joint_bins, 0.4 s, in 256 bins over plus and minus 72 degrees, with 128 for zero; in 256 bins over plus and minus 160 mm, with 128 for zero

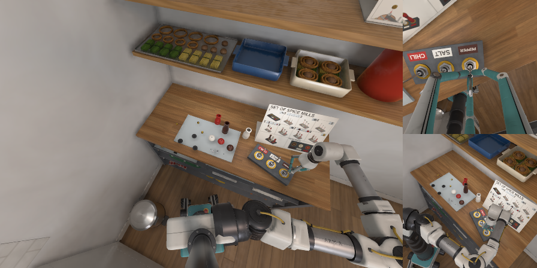R joints 71 116 -74 107 -82 84 -14, 254 -584 124, 0 0 -100, -99 -10 0, 8, tips 0 -9 199, 9 6 199, -10 5 200. Torso joints 363. Base. Camera 64 -19 1011, 48 -4 -87, -10 -100 -1

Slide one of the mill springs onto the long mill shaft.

125 126 120 128 126 117 129 0 128 128 128 128 128 128 128 128 128 128 128 128 128
